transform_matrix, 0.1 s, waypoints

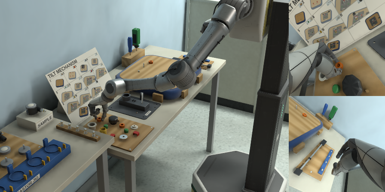R 424 -432 171, 0 0 -100, 100 1 0, 7, tips 17 34 123, 18 68 124, 7 47 80, -11 43 71. L 616 559 26, 0 0 -100, -100 -10 0, 10, tips 16 -32 134, 17 -69 136, 7 -47 74, -11 -44 65. Base. Camera -458 1999 1116, 43 -77 -48, -87 -49 0
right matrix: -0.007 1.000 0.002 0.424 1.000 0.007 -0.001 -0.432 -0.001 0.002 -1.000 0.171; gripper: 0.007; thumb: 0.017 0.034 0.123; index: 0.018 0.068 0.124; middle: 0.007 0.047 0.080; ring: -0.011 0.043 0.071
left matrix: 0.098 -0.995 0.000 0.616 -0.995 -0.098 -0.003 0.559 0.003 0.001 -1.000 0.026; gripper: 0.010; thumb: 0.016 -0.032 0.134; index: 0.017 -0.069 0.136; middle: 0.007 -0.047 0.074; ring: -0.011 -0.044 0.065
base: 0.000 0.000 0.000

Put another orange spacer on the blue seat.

right matrix: -0.009 1.000 0.009 0.424 1.000 0.009 0.000 -0.432 0.000 0.009 -1.000 0.171; gripper: 0.006; thumb: 0.017 0.034 0.122; index: 0.018 0.067 0.124; middle: 0.007 0.047 0.079; ring: -0.011 0.044 0.071
left matrix: 0.089 -0.996 0.003 0.616 -0.996 -0.089 0.000 0.557 0.000 -0.003 -1.000 0.034; gripper: 0.000; thumb: 0.016 -0.044 0.130; index: 0.019 -0.057 0.132; middle: 0.007 -0.047 0.072; ring: -0.011 -0.045 0.063
